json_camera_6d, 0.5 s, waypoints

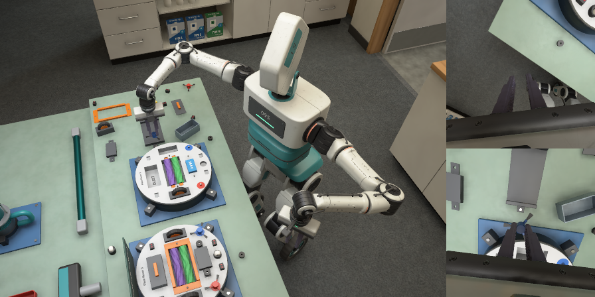R -329 -73 1779, 0 64 77, 96 -22 19, 19. L 246 329 1328, 1 64 77, -86 -39 34, 25. Base. Camera 1440, -1 -64 -77
{"right": {"position": [-0.329, -0.073, 1.779], "rotation": [-0.290, -0.736, 0.612, 0.957, -0.221, 0.187], "gripper": 0.019}, "left": {"position": [0.246, 0.329, 1.328], "rotation": [-0.517, 0.661, -0.545, -0.856, -0.392, 0.337], "gripper": 0.025}, "base": [0.000, 0.000, 0.000]}

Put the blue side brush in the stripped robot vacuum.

{"right": {"position": [-0.201, -0.052, 1.733], "rotation": [-0.289, -0.734, 0.614, 0.957, -0.228, 0.178], "gripper": 0.000}, "left": {"position": [0.247, 0.329, 1.328], "rotation": [-0.517, 0.659, -0.546, -0.856, -0.394, 0.335], "gripper": 0.025}, "base": [0.000, 0.000, 0.000]}
